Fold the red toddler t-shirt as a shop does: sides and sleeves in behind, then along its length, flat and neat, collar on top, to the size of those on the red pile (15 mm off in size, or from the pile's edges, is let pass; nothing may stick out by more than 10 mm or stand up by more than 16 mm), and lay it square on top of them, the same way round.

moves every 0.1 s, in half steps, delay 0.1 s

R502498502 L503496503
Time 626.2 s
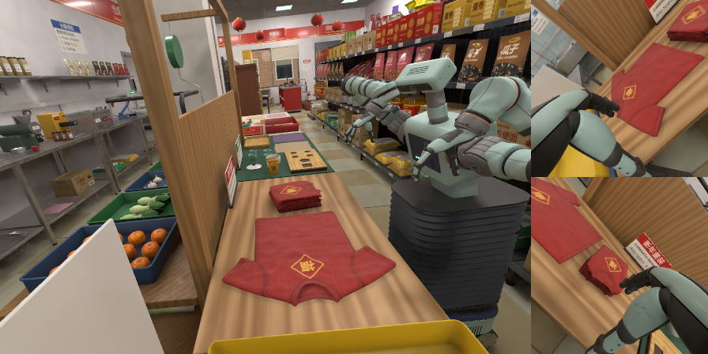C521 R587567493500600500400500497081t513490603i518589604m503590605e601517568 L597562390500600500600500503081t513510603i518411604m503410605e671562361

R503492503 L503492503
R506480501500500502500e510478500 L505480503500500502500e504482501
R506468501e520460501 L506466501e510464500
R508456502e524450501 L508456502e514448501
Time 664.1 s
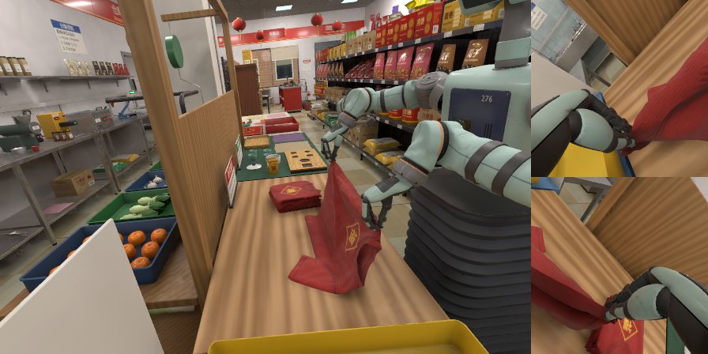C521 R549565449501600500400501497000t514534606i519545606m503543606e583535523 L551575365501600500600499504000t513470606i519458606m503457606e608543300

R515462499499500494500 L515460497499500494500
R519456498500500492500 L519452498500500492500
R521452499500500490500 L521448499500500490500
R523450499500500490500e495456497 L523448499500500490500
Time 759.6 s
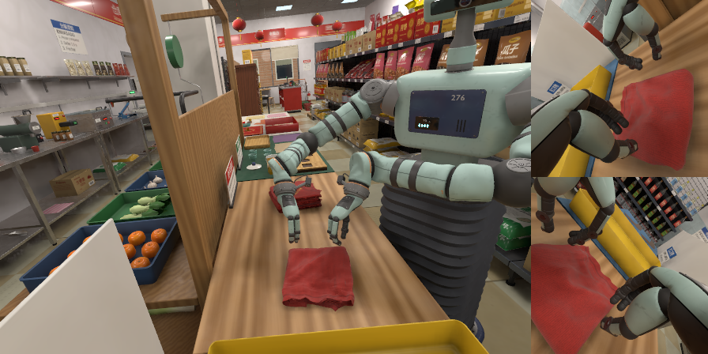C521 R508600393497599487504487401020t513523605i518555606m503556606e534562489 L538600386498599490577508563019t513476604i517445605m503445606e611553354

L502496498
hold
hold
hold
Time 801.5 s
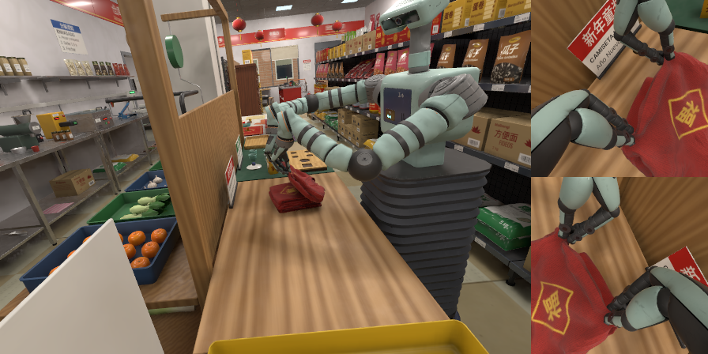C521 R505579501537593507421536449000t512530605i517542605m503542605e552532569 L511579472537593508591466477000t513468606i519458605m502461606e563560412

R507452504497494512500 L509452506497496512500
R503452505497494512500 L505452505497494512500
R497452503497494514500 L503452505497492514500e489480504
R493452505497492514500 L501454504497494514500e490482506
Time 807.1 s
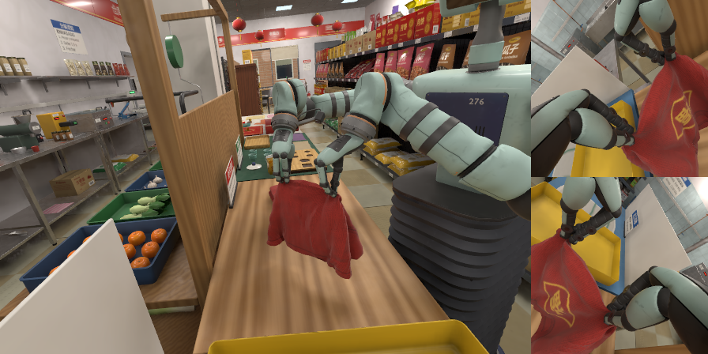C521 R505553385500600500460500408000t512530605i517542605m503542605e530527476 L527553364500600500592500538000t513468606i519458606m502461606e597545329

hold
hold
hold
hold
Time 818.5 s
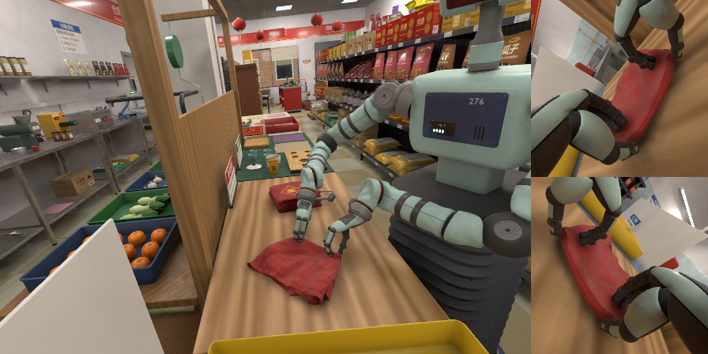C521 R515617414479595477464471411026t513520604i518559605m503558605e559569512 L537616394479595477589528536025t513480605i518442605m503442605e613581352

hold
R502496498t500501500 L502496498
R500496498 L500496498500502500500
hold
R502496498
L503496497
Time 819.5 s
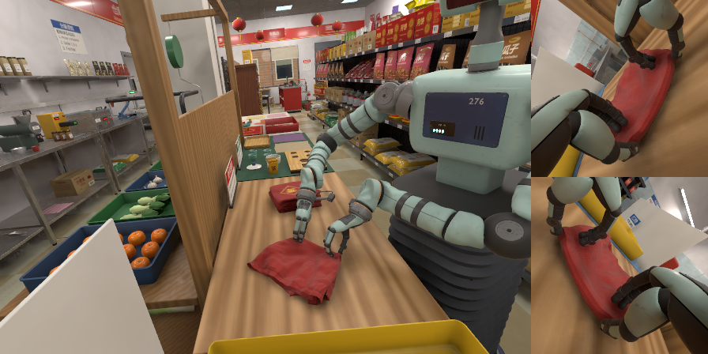C521 R515616414479595477464471411025t513521604i518558605m503558605e558569512 L537616393479595477589528535024t513479604i518442605m503442606e613581352

R506476501504500499500t500492500m500507500 L506476501505500497500t500508500i500492500m500493500e496496499
R504464501508500494500 L504464501508498494500e494494499
R501454496508500492500t500497500 L499456496510498492500i500497500e492492498
R489448485511500488500i500501500 L489450485512500491500
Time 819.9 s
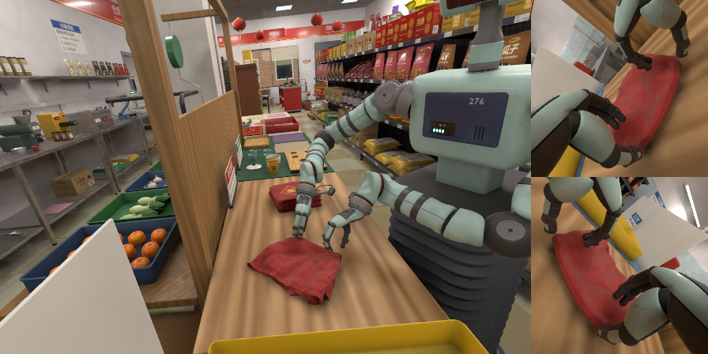C521 R515610414482597482463476410039t512514604i518565605m503565605e555564512 L537610394483597482590522537039t513486604i518435605m503435606e612580351

R479446475515500487500 L481448475513500487500
R473458467515500487500 L474458469513500487500
R469470464513500489500 L469470464513500489500
R466476459510500490500 L466476459510500490500
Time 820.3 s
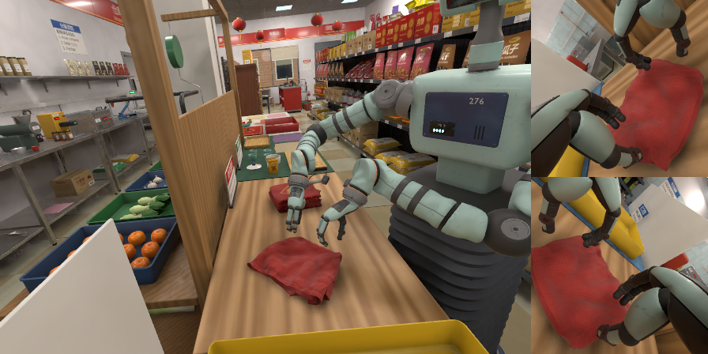C521 R509601408492599492461490408040t512513604i518565605m503565605e544557502 L531601388493599492592510539039t513487604i518435605m503435606e608576349

R465480457510500490500 L463482457510500490500e477468476
R461484454510500490500 L459486454510500492500e477464476
R460488452510500490500 L460488452510500492500e478466481
R461492454510500492500 L461492454510500492500
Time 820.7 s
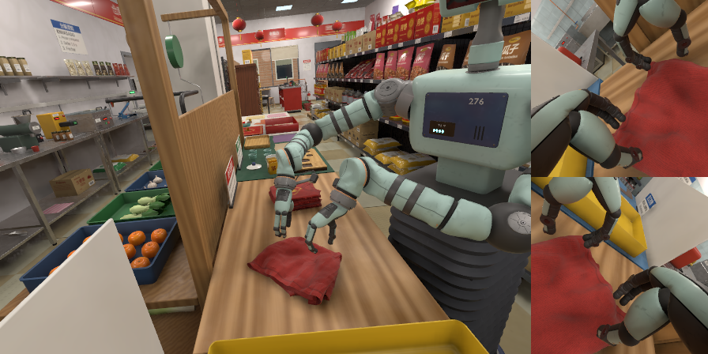C521 R500598398500600500461500408040t512513604i518565605m503565605e537553487 L522599378500600500592500539039t513487604i518435605m503435606e604569344

R463498457510500492500 L463498457510500492500
R462504459510500492500 L465506457510500492500
R464512459510500494500 L466514459510500492500
R470518462510500494500 L468518462508500492500
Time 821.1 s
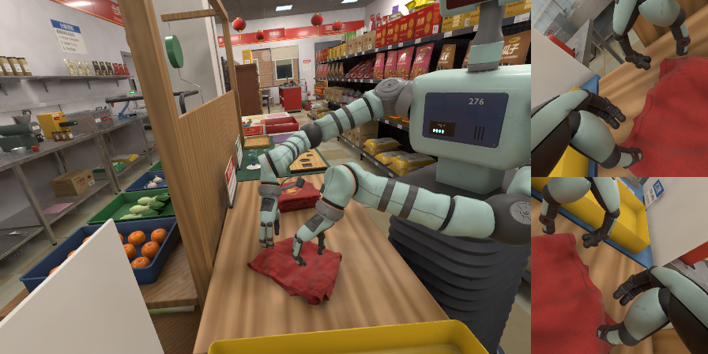C521 R492600389507599508462510408040t512513604i518565605m503565605e535550469 L514601369508599508592490539039t513487604i518435605m503435606e600563343

R473520467508502494500 L473520467508500494500
R479518475505502497500 L481516475505500497500
R487514485504500499500 L488512483504500499500
R497506493 L495506493502500498500
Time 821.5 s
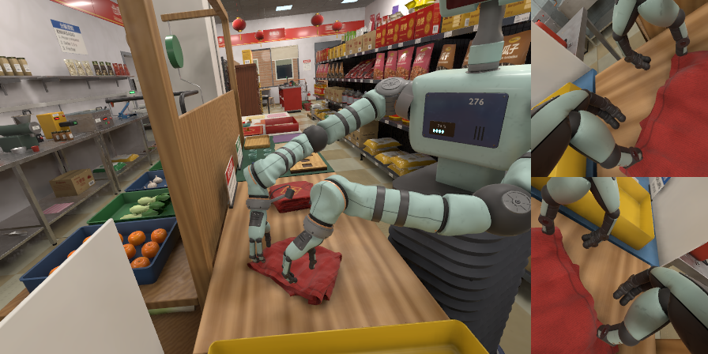C521 R487605383512598513462516409040t512513604i518565605m503565605e537549455 L508605363512598513591484538039t513487604i518435605m503435606e597559345

R502498498
hold
hold
L502496498
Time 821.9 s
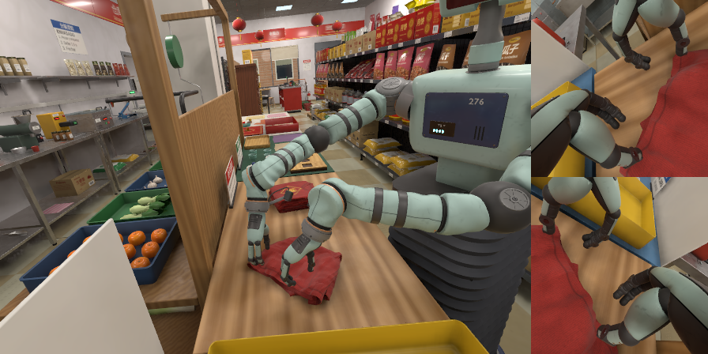C521 R486605383511599513462516409040t512513604i518565605m503565605e537549454 L508605363512598513591484538039t513487604i518435605m503435606e596559345

hold
R502498502 L505496497
R498500508498500502500 L510498494498500502500
R493502513 L515498489497500503500
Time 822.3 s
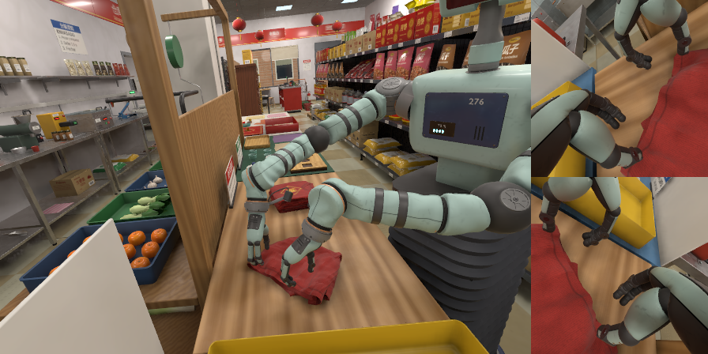C521 R486606384511599512462515409040t512513604i518565605m503565605e537549454 L509605362512599512591485538039t513487604i518435605m503435606e597560344

R488504518497500503500 L518500484497500505500
R487508520495500505500 L521504480495498505500
R487514522495502505500 L521508480495498505500
R489516520495502505500 L518510486497500503500
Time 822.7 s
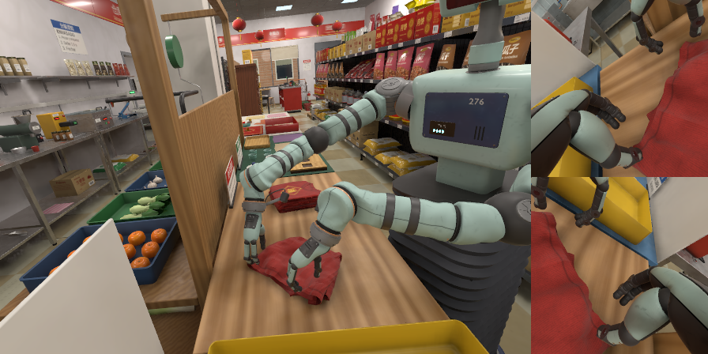C521 R482608388509599509461512409040t512513604i518565605m503565605e537551457 L512607358508599509591489539039t513487604i518435605m503435606e601564340

R493518515 L515512489497500503500
R493522513497500503500 L512514492
R496524509495500505500 L510520494498500502500
R498524508 L507522495
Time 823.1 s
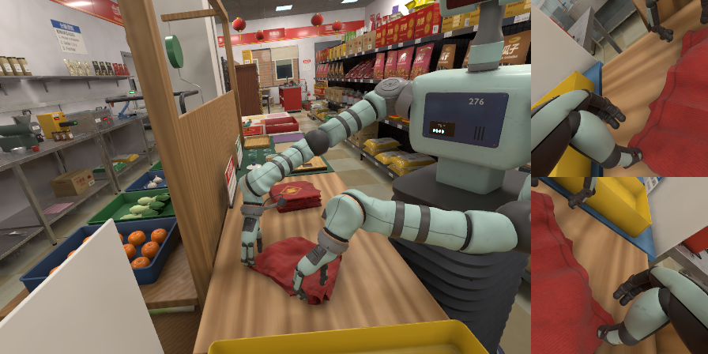C521 R480614390506600506461507408040t512513604i518565605m503565605e538554458 L514611356506600507592492539039t513487604i518435605m503435606e604566338

R501524506497500503500 L507524497
R501522504 L505522497
R502516502498500502500 L504516499
R504508501 L504508501
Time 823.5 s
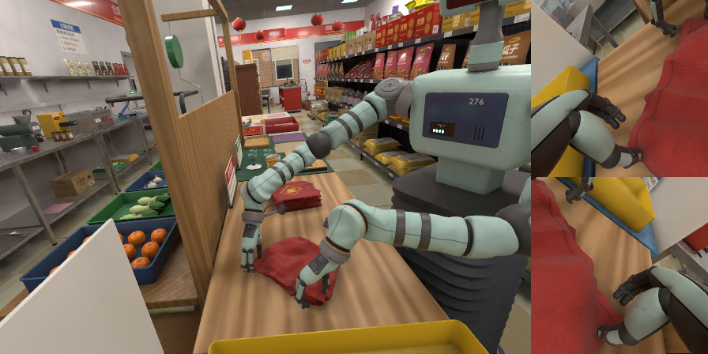C521 R479619391504600504461505408040t512513604i518565605m503565605e539556456 L515616356506600507592492539039t513487604i518435605m503435606e605568339

R503502503500500502500
hold
hold
R506494501
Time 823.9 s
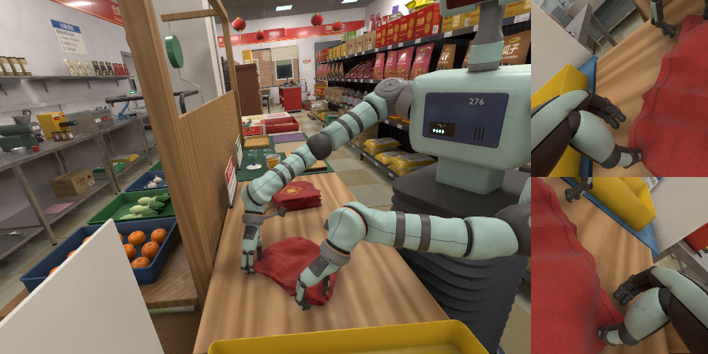C521 R479620391504600504461505408040t512513604i518565605m503565605e539556456 L515617356506600507592492539039t513487604i518435605m503435606e605568339

L502498498
R504496501
hold
hold
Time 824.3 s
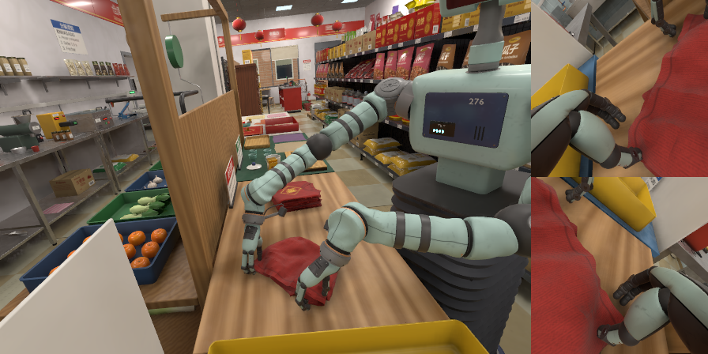C521 R479620391504600504461505408040t512513604i518565605m503565605e539556456 L515617356506600507592492539039t513487604i518435605m503435606e605568339

Rt500505500i500495500m500495500 L502498502t500494500i500505500m500506500
L501498504
Rt500505500i500495500m500495500 L501500504500502502500i500505500m500506500
Rt500504500i500495500m500495500 L503500505t500495500i500505500m500506500
Rt500504500i500495500m500495500 L503500505i500505500m500506500
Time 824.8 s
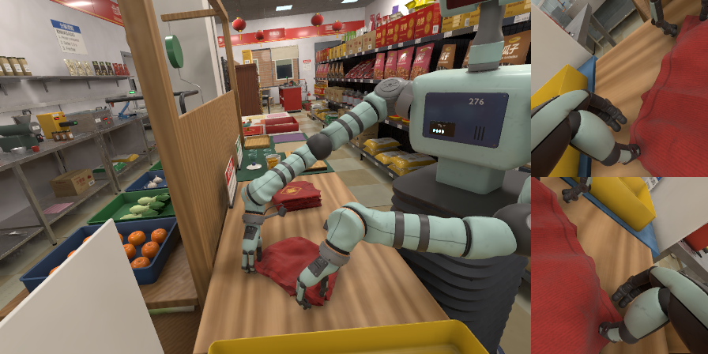C521 R479620391504600504461505408030t513518604i518560605m503560605e539556456 L515618356506600506592492539028t513481604i518440605m503441606e605568339

Rt500504500i500495500m500495500 L502500502t500496500i500505500m500506500
Rt500504500i500495500m500495500 Lt500496500i500505500m500506500
Rt500504500i500495500m500495500 L502496500t500496500i500505500m500506500
Rt500504500i500494500m500495500 Lt500496500i500505500m500506500
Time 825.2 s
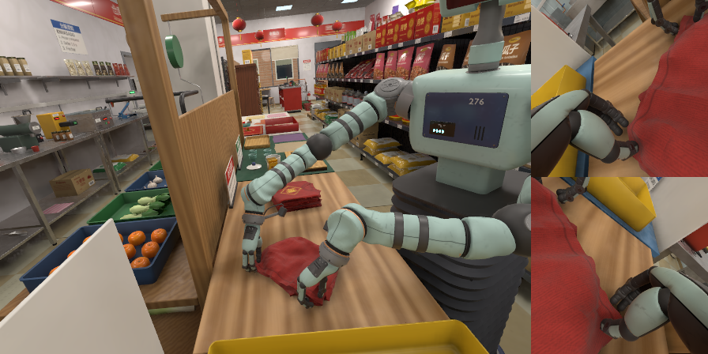C521 R479620391504600504461505408019t513522604i518554606m503554605e539556456 L514618357505600506592492538017t513477605i518446605m503449606e605568340

Rt500504500i500494500m500495500 Lt500495500i500505500m500506499
Rt500504500i500494500m500495500 Lt499495500i500505500m500506499
Rt500504500i500494500m500495500 Lt499495500i500506500m500506500
Rt500505500i500494500m500495500 Lt500495500i500506500m500505500
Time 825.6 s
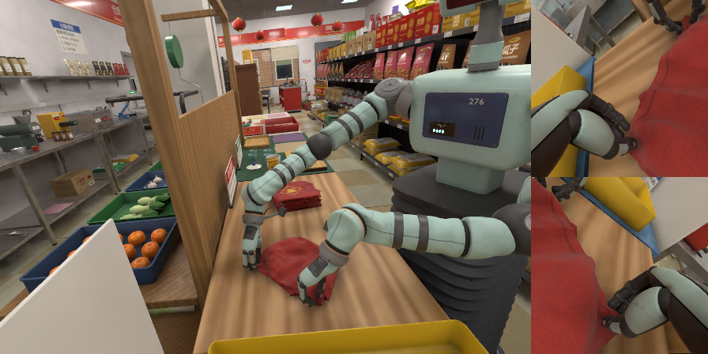C521 R479620391504600504461505408009t513527604i518547606m503548605e539556456 L514618357505600506592493538005t513472605i518452606m503456605e605568340

Rt500505500i500493499m500495500 Lt500495500i500506500m500505500
Rt500505500i500494498m500494500 Lt500494500i500506499
Rt500506500m500494500 Lt500494500i500506498
Rt500504499m500497499 Lt500494500
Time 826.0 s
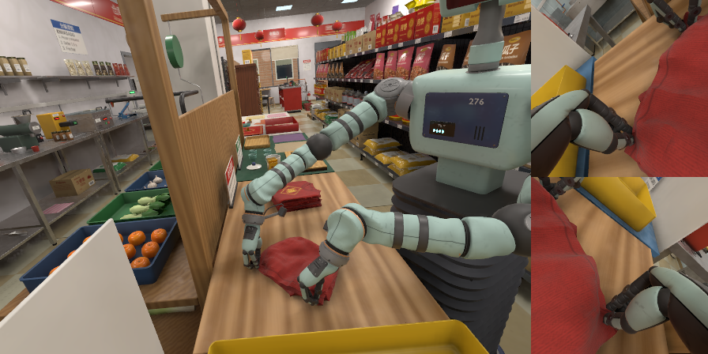C521 R479620391504600504461505408001t513528605i518541605m503543606e539556456 L514618357505600506592493538000t513467605i518458605m503461606e605568340

Rt501513496i499493497m500495497 Lt500493499i500502499
Rt502520493i498489495m501494496 Lt501490496i499506498m501504498
Rt502525490i498487493m501493496 Lt502482493i498512495m501506497
Lt503478491i497516493m501508496
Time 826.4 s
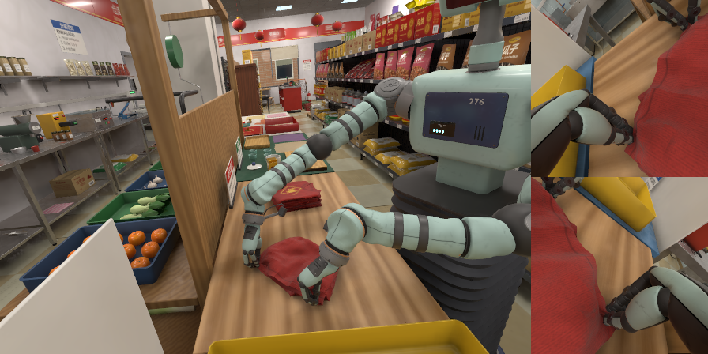C521 R479620391504600504461505408000t512529605i518538604m504539605e539556456 L514618357505600506592493538000t512464605i518458605m503461606e605568340

Lt503479491
Rt503523491 Lm501507496
hold
Li497512494
R506496501
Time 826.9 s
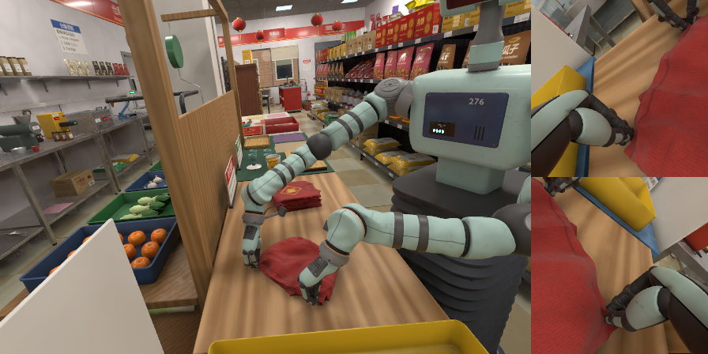C521 R479620391504600504461505408000t512531605i517540605m504540605e539556456 L514618357505600506592493538000t511462604i519461604m503462606e605568340

hold
hold
hold
R503490503502498500500 L504492501
R505482503 L506486501
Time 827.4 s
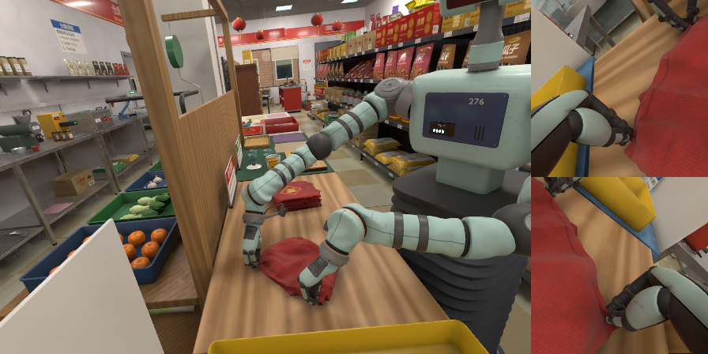C521 R479619391504600504461505408000t512531605i517540605m504540605e539556457 L515617357505600506592493538000t511461604i518461605m503462606e605568340

R505474503 L506480501498500500500e495490495
R507470504500500498500 L507474504
R507466506502500498500 L509470506
R509464506502500498500 L511468505500498498500
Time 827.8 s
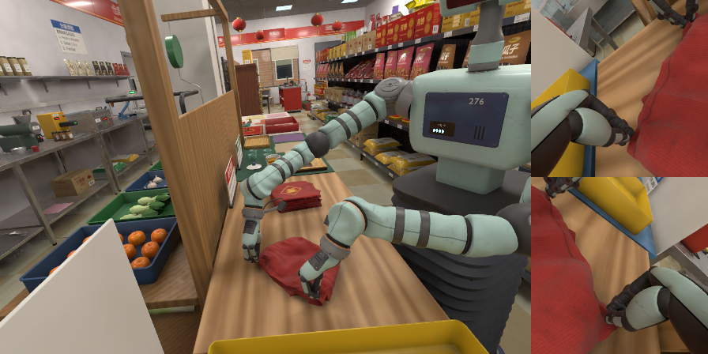C521 R480614392504600505461506408000t512531605i517540605m504540605e538555461 L516613358505600506592493539000t511461604i518461605m503462606e605567338

R510464509502500498500 L513466505
R510464509 L513466507
R510466509500500498500 L511470507t502502500i500497501m501496500
R512470509 L511472507
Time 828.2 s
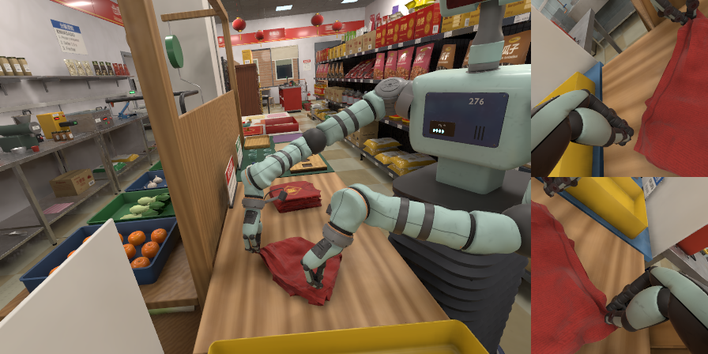C521 R481607394505600506461508408000t512531605i517540605m504540605e536553466 L518606359506600506592492539000t511462604i518459605m503461606e606567337

R511478507 L511478507
R509484506 L509482506t501497499i499503499m500500499
Lt501495498i499504498m500501499
R504494501 Lt501497499i499503499
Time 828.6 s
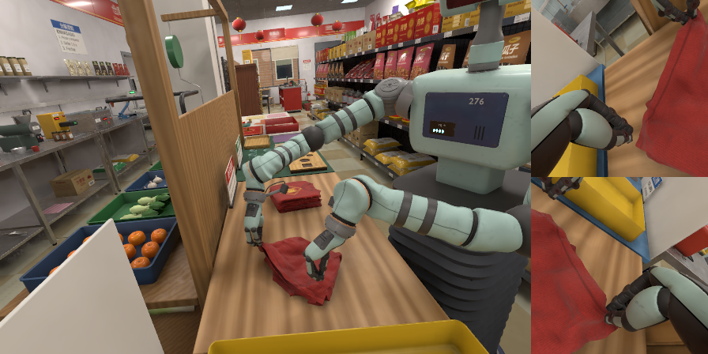C521 R483604395506600506462508408000t512531605i517540605m504540605e536552469 L519603360506600506592492539000t512463604i518457606m503459605e606567336

Lt501497499i499503499
Lt501496499i499504499
Lt501497499i500503499
R502496500502500500500 Lt501498499
L502496500i500502499
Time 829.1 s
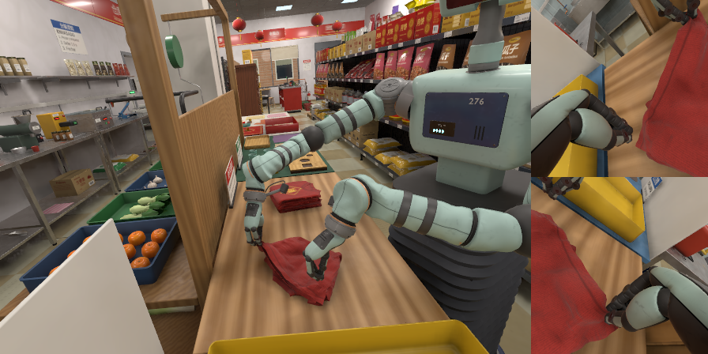C521 R482604395506600507462508408000t512531605i517540605m504540605e536552469 L519603360506600506592492539000t512463604i518458606m503459605e606567336

hold
hold
Lt501497499
hold
Lt500497499i501500500
hold
Li501499500
Lt500498499m500499500
hold
hold
Lm500501500
Lt500497499
hold
Lt500498499
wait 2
Lt500497499
hold
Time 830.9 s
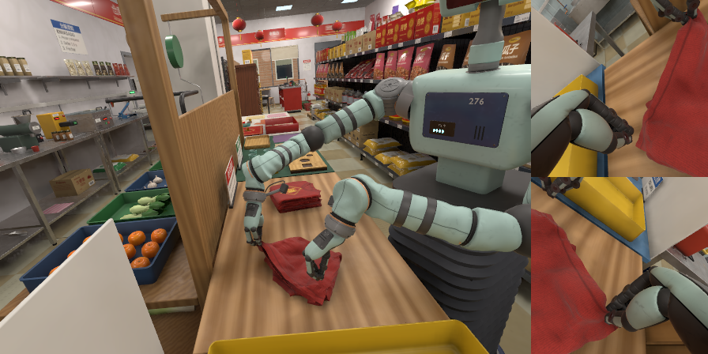C521 R482604395506600507462509408000t512531605i517540605m504540605e536552469 L519603360506600506592492539000t511465604i519459605m503459605e606567337

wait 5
Lt500498499
hold
hold
R506490501 L500494502502500498500
R508484502 L497490503505500497500t499503500i501494502m500495501
R509478504498500500500 L493488503507500495500t499516501i502482503m500486501
R511474507 L491486502510502492500t499527500i502470502m499476501
R515470507e494484517 L488484506512502491500t500525500i500474500m500477500
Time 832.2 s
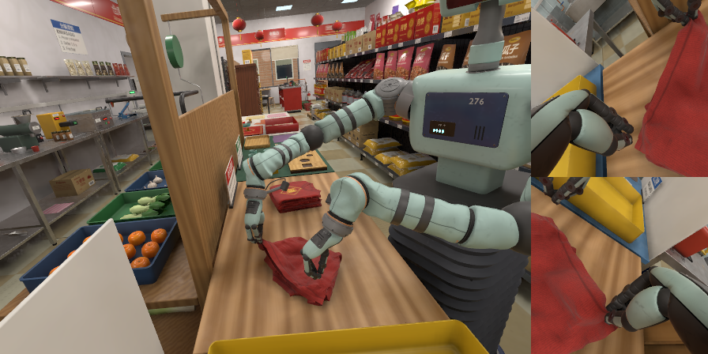C521 R484601396506600506462508408000t512531605i517540605m504540605e535551472 L517602361510599510591487539010t511473604i520450608m503451606e603564338

R515468507500502500500 L488484508512500491500t501516499i499485498m500484499
R517468508 L488488508510500490500t501506500i498493497
R519468508 L488492506510500490500i499497498
R520468511 L488492508510500492500t501500500
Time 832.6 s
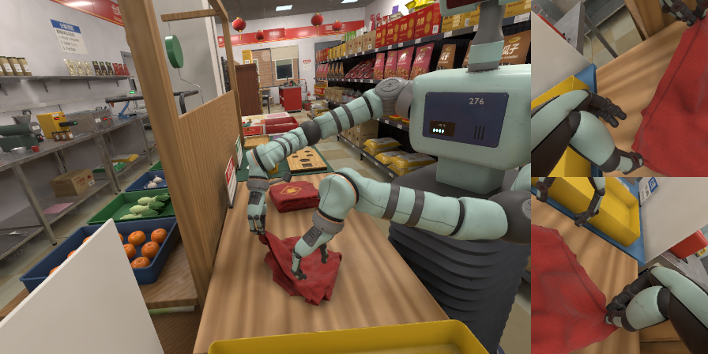C521 R486595398506600506461508408000t512531605i517540605m504540605e534547477 L514599363518597519590477536050t511493604i519430606m503431605e598560341

R520472511 L488492508510500492500i499500499
R520474511 L490494510508500494500t501499500
R519476508 L492496508507500495500
R515482506 L494496507505500495500i500501500
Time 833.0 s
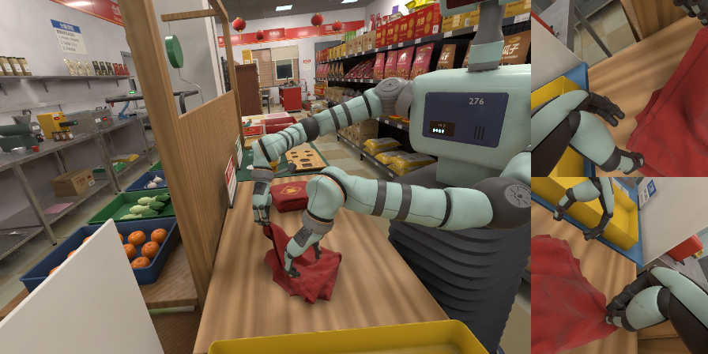C521 R490589400506600506461508408000t512531605i517540605m504540605e534545482 L511599365523594525589469535050t512492604i518429605m503430605e594555345

R511486505 L497496503503500497500i500501500
R508490502
L504496501
hold
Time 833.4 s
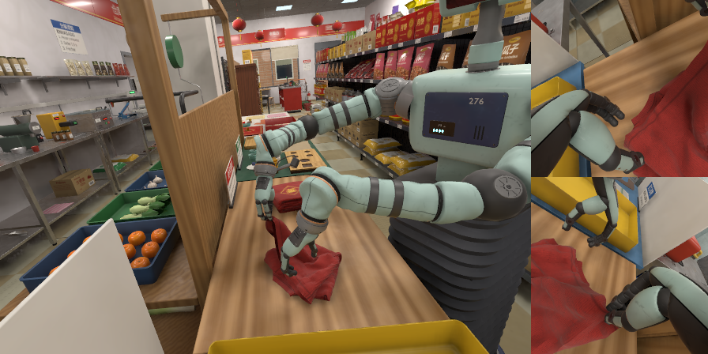C521 R492587401506600506461508408000t512531605i517540605m504540605e534544483 L510599366525593527588466534049t512492604i518430605m503430605e593554347

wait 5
R502496498
hold
hold
L503502497500498502500t500497500i500503500m500503500
L502506492497496503500t500494500i500505500m500505500
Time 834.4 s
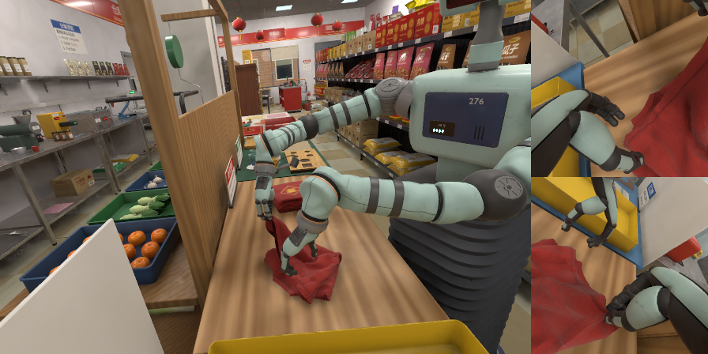C521 R492587401506600506461508408000t512531605i517540605m504540605e534544483 L510599366525593527588466534049t512492604i518430605m503431605e593554347

L503512488493496505500i500505500
L503516486490494506500t500499500i500501500m500501500
L503520486490494508500t500495500i500503500m500501500
L503524486490494508500t500499500i500502500m500502500
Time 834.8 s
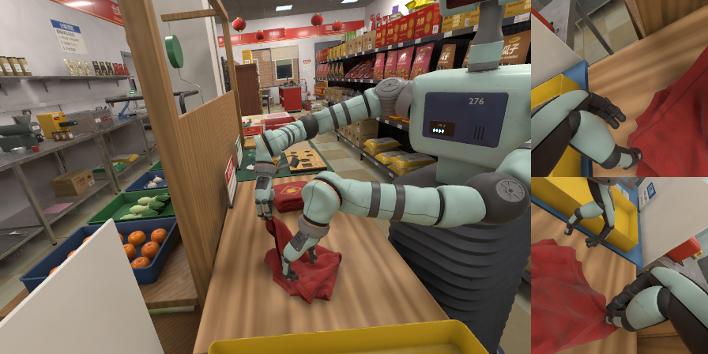C521 R492587401506600506461508408000t512531605i517540605m504540605e534544483 L510603363521595523588472539040t513487604i518435605m503435605e595557346

L503524488490496508500t500496500i500503500
L504526491490496508500t501489498i500507499m500504499
L505526495492498506500t500498500i500502500m500501500
L505526497492500506500t500503500i500498500
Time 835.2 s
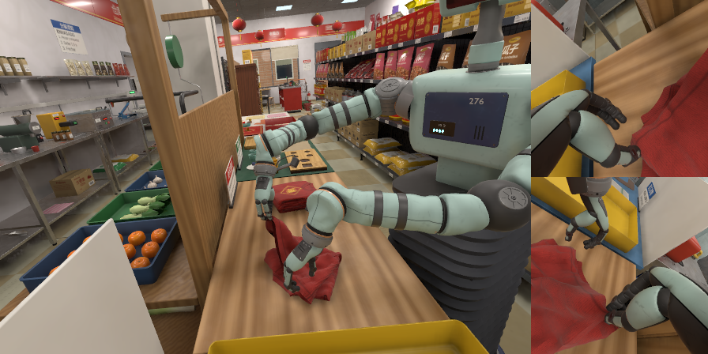C521 R492587401506600506461508408000t512531605i517540605m504540605e534544483 L509609361514598516588480544028t513480603i518440605m503438605e597560346

L505528497492500506500m500499501
L505528497492500506500
L506524499494500507500
L506522499495500505500t500500501
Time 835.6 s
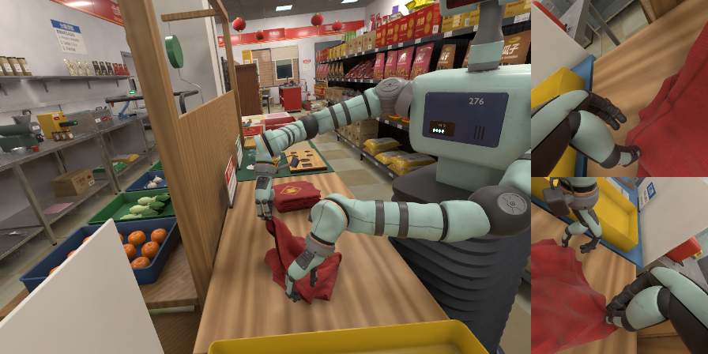C521 R492587401506600506461508408000t512531605i517540605m504540605e534544483 L510616360510599511588486545035t513485604i518437605m503437605e599563346

L504516499497500505500
L504510499
L504504499
hold
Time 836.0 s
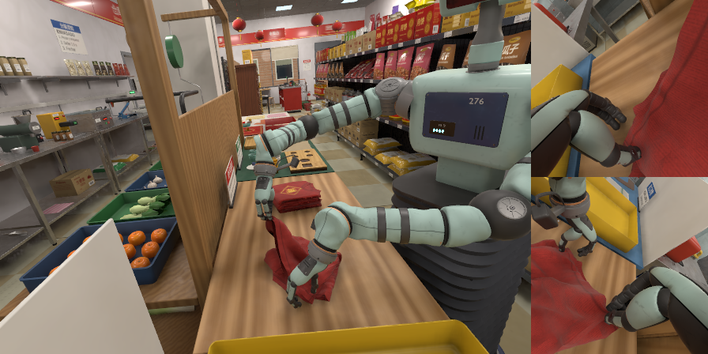C521 R492587401506600506461508408000t512531605i517540605m504540605e534544483 L510620360507599509589490545035t513485605i518437605m503437605e599564347

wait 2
Lt500500499
hold
Lt500496500i500502501m500503500
L504498501498500502500i500504500m500505500
L506500501495500503500t500496500i500505500m500506500
L506500501495500503500t500495500i500506500m500506500
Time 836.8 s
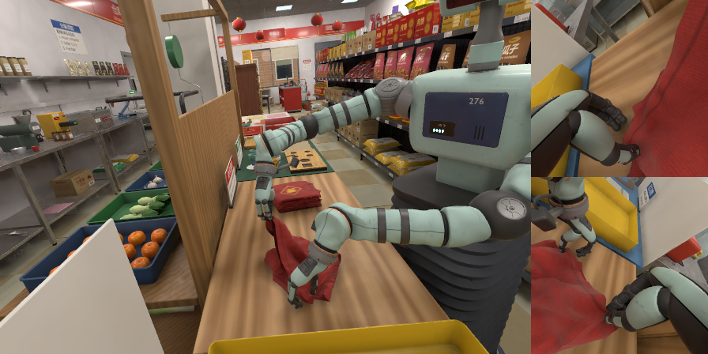C521 R492587401506600506461508408000t512531605i517540605m504540605e534544483 L510620360506600507589491545028t513481605i518440605m503441606e600565347

L506498501495500503500i500505500m500506500
L504498501497500503500t500496500i500505500m500506500
R502498498 Lt500495500i500506500m500506500
Lt500495500i500505500m500506500
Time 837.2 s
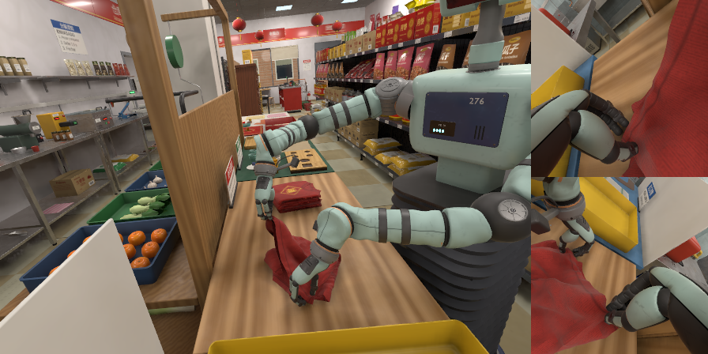C521 R492587401506600506461508408000t512531605i517540605m504540605e534544483 L510620361505600505589494545018t512478605i518446606m503449606e600566347

Lt500495500i500506500m500506500
Lt500494500i500506500m500506500
Lt500493500i500506500m500506500
Lt500493499i500506499m500506499
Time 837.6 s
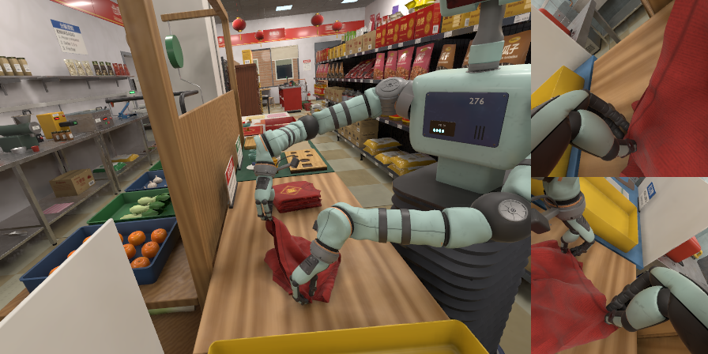C521 R492588401506600506461508408000t512531605i517540605m504540605e534544483 L510620361505600505589494545007t512474605i518453606m503456606e600566347

Lt500492499i500506499m500506499
Lt500492499i500506499
Lm500503500
Lt501497499m500501500
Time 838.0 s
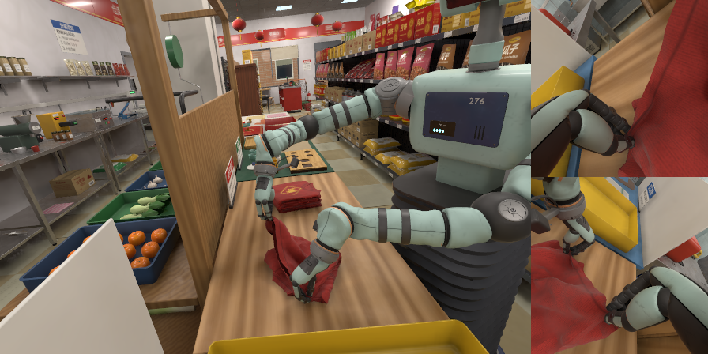C521 R492588401506600506461508408000t512531605i517540605m504540605e534544483 L510620361505600505589494545000t512470605i518458605m503460606e600566347

Lt501489497i499505498m501504498
Lt502481494i498510496m501507497
Lt503476491i498513494m501508496
hold
hold
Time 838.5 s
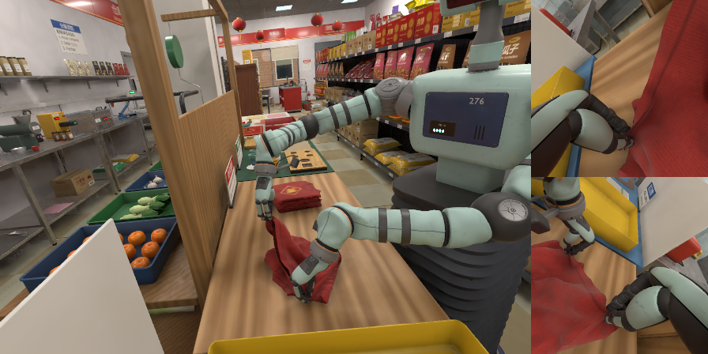C521 R492588401506600506461508408000t512531605i517540605m504540605e534544483 L510620361505600505589494545000t512468605i517459605m502462606e600566347

hold
L504494499
L504486499500500498500e496492491
L506476499502502498500e497490487
L508468502
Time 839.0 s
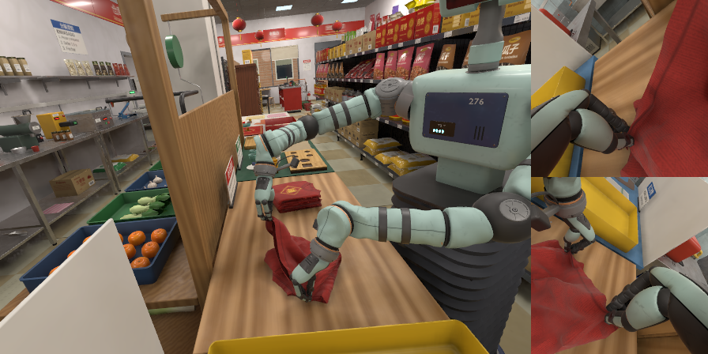C521 R492588401506600506461508408000t512531605i517540605m504540605e534545483 L511618361506600505589493545000t512468605i517459605m502462606e600565345

L509462504502502498500
L514462503502504498500
L513462505
L513462505500504500500
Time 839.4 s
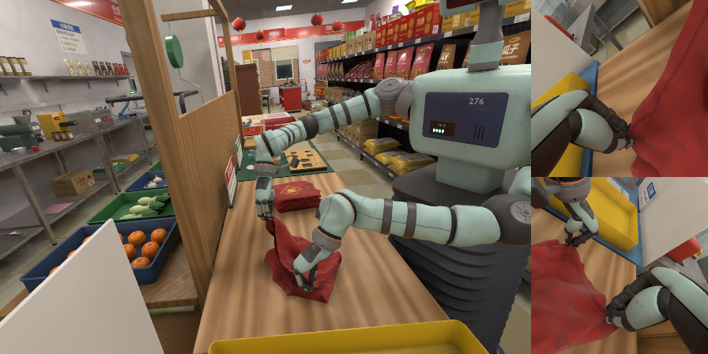C521 R492588401506600506461508408000t512531605i517540605m504540605e534544483 L513610362506600507590492543000t512468605i517459605m502462606e601565342

L515464506
L515468506500502500500
L513476505
L509482504500502500500
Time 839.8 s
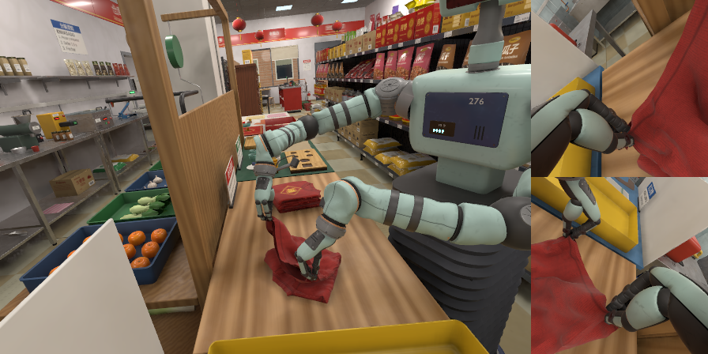C521 R492588401506600506461508408000t512531605i517540605m504540605e534544483 L515604363506600506591492541000t512468605i517459605m502462606e603565340

L506488501
hold
hold
hold
R504494501 L508490502
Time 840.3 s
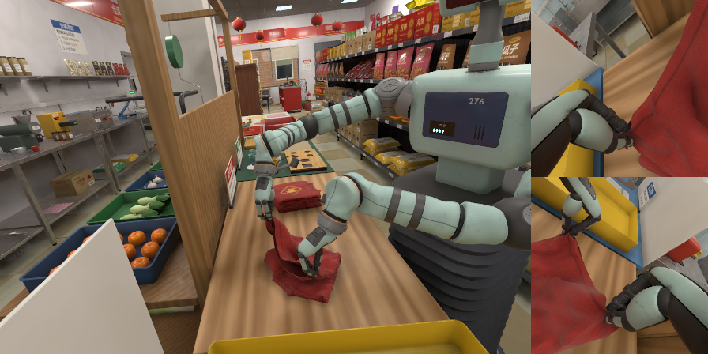C521 R492588401506600506461508408000t512531605i517540605m504540605e534544483 L515603363506600506591492540000t512468605i517459605m502462606e603565340

R505494503 L513482505
R507492506 L517474508
R507490506 L520466511500502500500
R508490508500498502500 L523462516
